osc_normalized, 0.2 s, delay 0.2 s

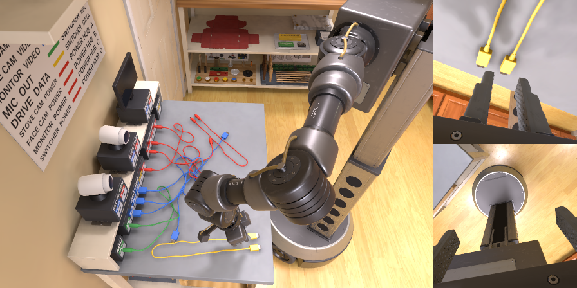R 293 -120 512, 0 0 -100, 0 -100 0, 110. L 93 599 72, -26 -30 -92, 76 -65 0, 26. Base. Camera -53 916 924, 39 -50 -78, -80 -60 -1

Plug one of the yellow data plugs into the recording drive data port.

[0.000, 0.000, 0.000, 0.000, 0.000, 0.000, -1.00, -0.032, 0.014, -0.047, -0.007, 0.006, -0.044, 0.52, 0.000, 0.000, 0.000]
